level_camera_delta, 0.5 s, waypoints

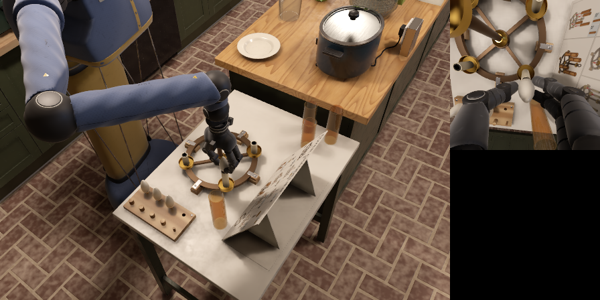R -79 1090 854, 1 100 0, 86 0 -51, 24, tips 0 -24 177, 15 23 178, -15 22 178. Base. Camera 1255, -5 77 64, 100 7 0

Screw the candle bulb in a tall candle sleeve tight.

R500500498499396500510t500495500i500505500m500506500 B500500500
